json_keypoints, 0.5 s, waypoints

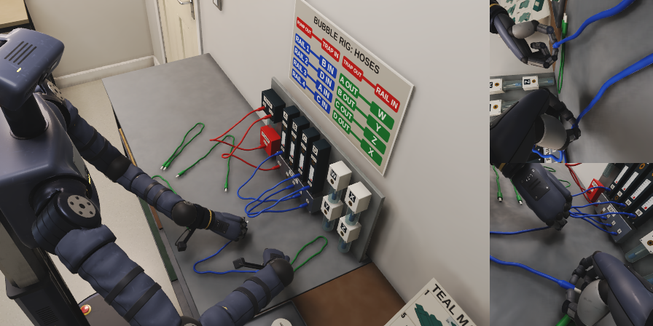R 506 -283 25, -12 9 -99, 57 82 0, 0, tips 18 35 106, 19 56 108, 6 45 63, -10 42 56, -22 41 51. L 510 -108 28, 64 36 -68, -50 87 0, 0, tips 15 -37 125, 16 -57 126, 7 -45 63, -10 -43 56, -22 -41 51. Base. Camera 170 -858 1157, 30 64 -71, 90 -43 0
{"right": {"points": [520.8, -293.1, 144.0, 500.0, -291.1, 25.4, 511.6, -274.2, 25.4], "thumb": [17.7, 35.0, 106.0], "index": [18.8, 56.2, 108.3], "middle": [6.5, 44.6, 62.7], "ring": [-10.2, 41.6, 56.5], "little": [-21.8, 41.3, 51.4]}, "left": {"points": [433.4, -151.5, 109.2, 505.2, -99.1, 28.0, 515.2, -116.5, 28.0], "thumb": [14.7, -37.1, 124.5], "index": [15.8, -57.1, 125.8], "middle": [6.9, -44.9, 63.1], "ring": [-10.1, -42.9, 56.3], "little": [-21.8, -41.5, 51.2]}, "base": [0.0, 0.0, 0.000]}

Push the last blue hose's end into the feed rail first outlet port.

{"right": {"points": [536.9, -276.0, 148.1, 513.4, -277.4, 30.0, 524.5, -260.2, 29.4], "thumb": [19.8, 50.2, 97.9], "index": [21.8, 42.3, 99.3], "middle": [6.5, 44.8, 63.6], "ring": [-10.2, 43.7, 55.5], "little": [-21.2, 40.7, 51.6]}, "left": {"points": [426.6, -138.2, 129.0, 500.0, -89.0, 47.2, 509.3, -106.7, 47.3], "thumb": [18.9, -65.9, 111.6], "index": [20.9, -28.8, 111.9], "middle": [6.8, -44.9, 63.0], "ring": [-10.6, -43.2, 55.8], "little": [-21.4, -41.1, 50.9]}, "base": [0.1, 0.0, 0.000]}
